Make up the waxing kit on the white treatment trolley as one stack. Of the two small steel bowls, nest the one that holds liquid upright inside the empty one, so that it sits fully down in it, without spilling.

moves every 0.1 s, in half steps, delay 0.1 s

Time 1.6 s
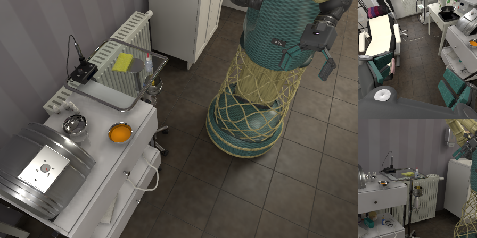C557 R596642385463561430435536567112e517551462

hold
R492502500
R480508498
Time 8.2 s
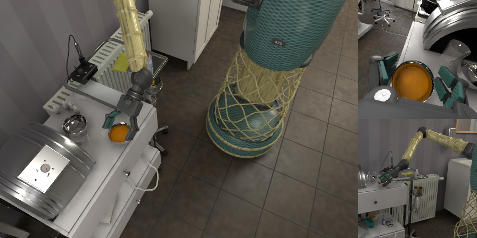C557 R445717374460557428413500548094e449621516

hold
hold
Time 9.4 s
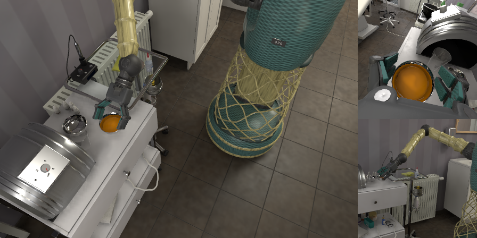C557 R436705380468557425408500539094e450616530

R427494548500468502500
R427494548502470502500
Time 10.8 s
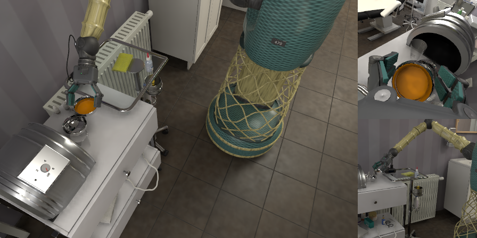C557 R411703397495557418400500506094e457598531

R496498492
R488500484
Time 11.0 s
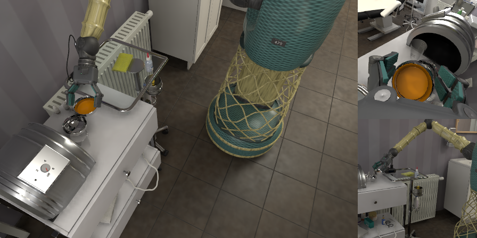C557 R411703397495557418400500506094e457598531

R479500471
R471502459
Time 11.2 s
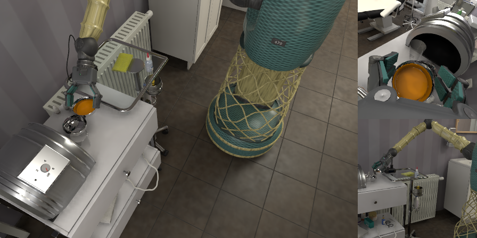C557 R410703395495557418400500506094e456598529

R465502451
R463508453
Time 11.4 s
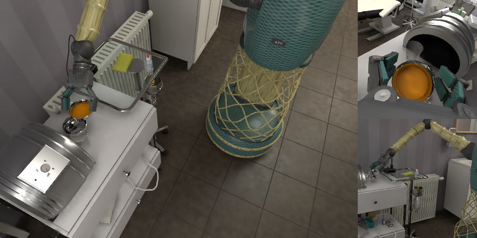C557 R406703391495557418400500506094e456599523

R473522465
R482534480
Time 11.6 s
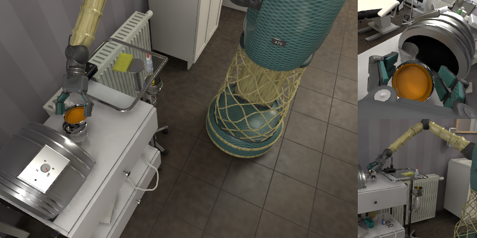C557 R402704385495558418400501506094e455600516

R492532490
R498526498
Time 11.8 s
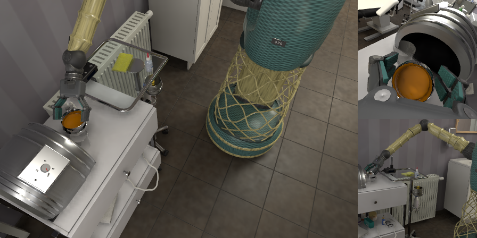C557 R400708383495558418400500506094e454604512

R502518502
R502512500
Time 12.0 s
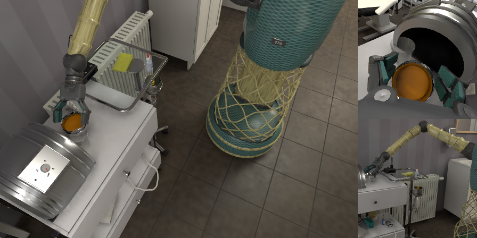C557 R399712382495557418400500506094e453607512

R502504500
hold
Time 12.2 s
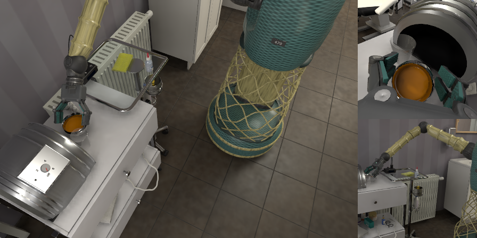C557 R399713382495557418400500506094e453608512

hold
R502498500
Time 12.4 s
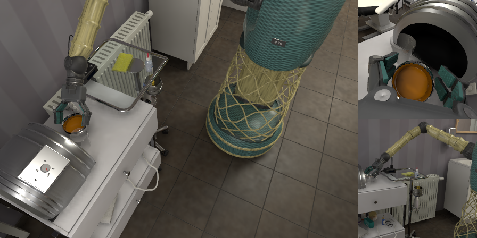C557 R399714382495557418400500506094e453609512

hold
R502498500500500500510
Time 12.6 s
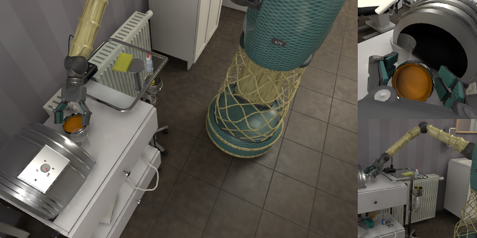C557 R399714383495557418400500506094e452609512

R502496500500500500509
hold
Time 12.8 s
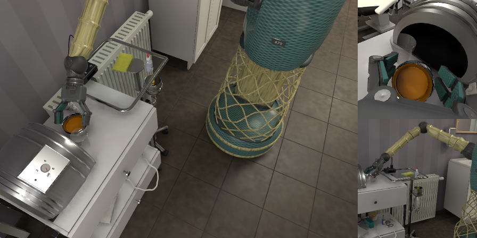C557 R399714382495557418400500506096e452609512

R502490500
R502480502
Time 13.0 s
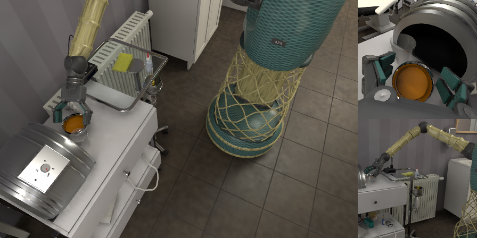C557 R399713382495557418400500506103e453608512

R502460510
R504440516500500500506
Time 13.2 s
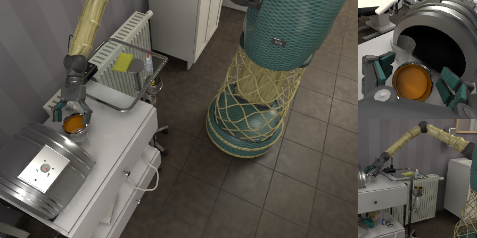C557 R399712383495557418400500506103e453607513

R505426528
R507422540500500500509
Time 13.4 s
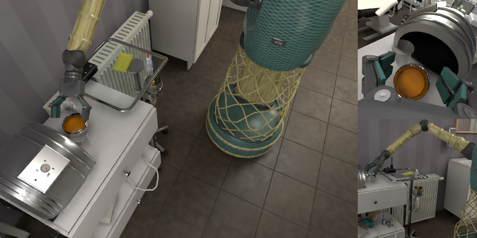C557 R399706385495557418400500507103e455602515

R505426546
R505436546
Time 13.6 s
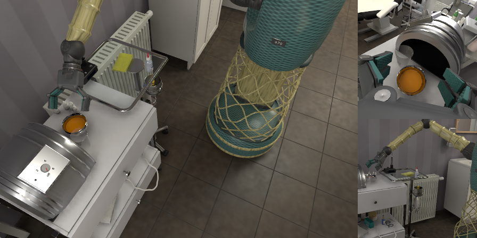C557 R400697389495557418400500507112e458595519

R505454536
R503470522
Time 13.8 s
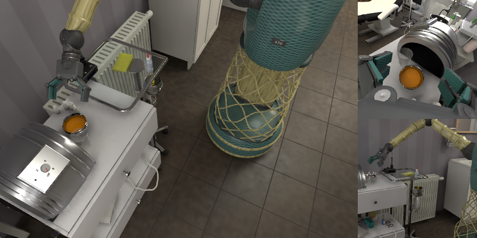C557 R400690394494557418400500507112e461589523

R502486510
R500496504
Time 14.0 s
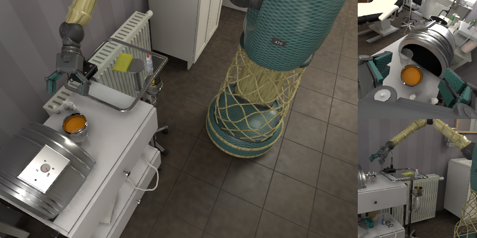C557 R401686397495557418400500507112e462586525

hold
hold
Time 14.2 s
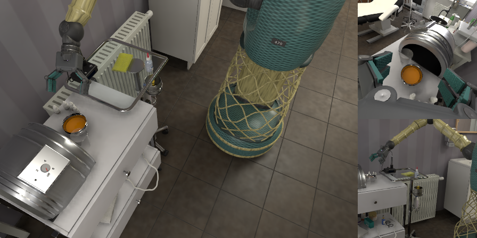C557 R400686398495557418400500507112e463586525

hold
hold
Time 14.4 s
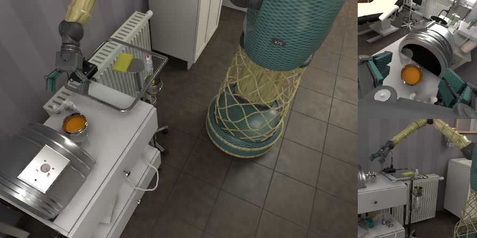C557 R400686398495557418400500507112e463586525

hold
hold
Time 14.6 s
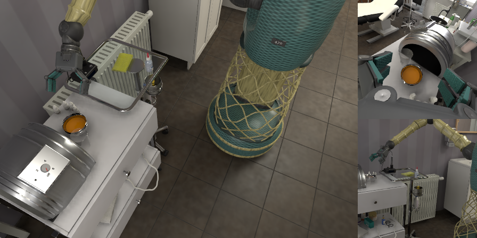C557 R400686398495557418400500507112e463586525

hold
R504498496
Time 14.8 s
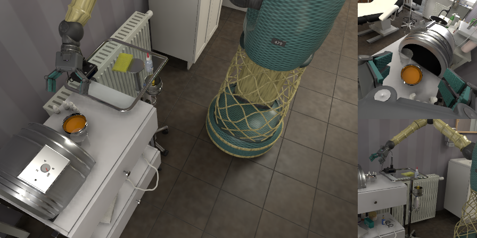C557 R400686398495557418400500507112e463586525

hold
hold
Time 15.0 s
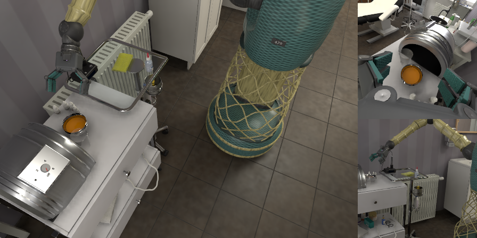C557 R400686397495557418400500507112e463586525

hold
hold
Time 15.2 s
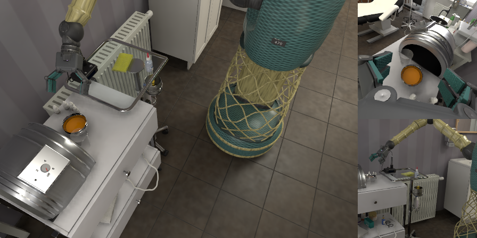C557 R401686397495557418400500507112e463586525

hold
hold
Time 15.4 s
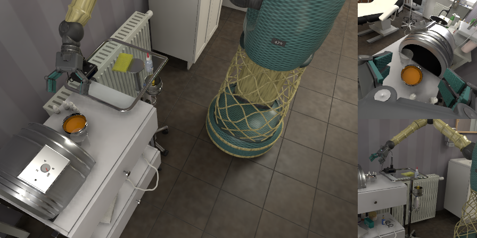C557 R401686397495557418400500507112e463586525

hold
hold
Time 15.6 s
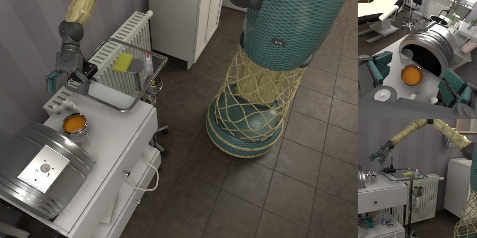C557 R401686397495557418400500507112e463586525

hold
hold
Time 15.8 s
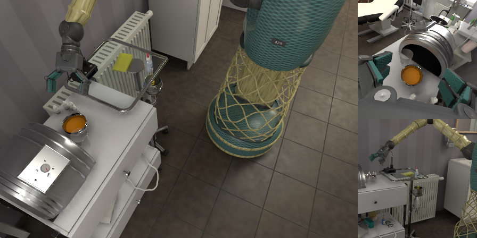C557 R401686397495557418400500507112e463586525

hold
hold
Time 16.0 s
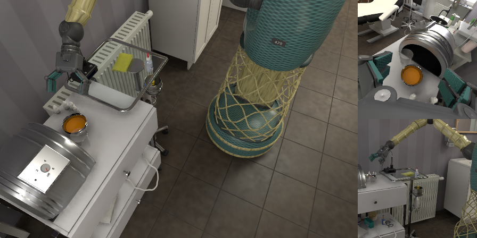C557 R401686397495557418400500507112e463586525

done
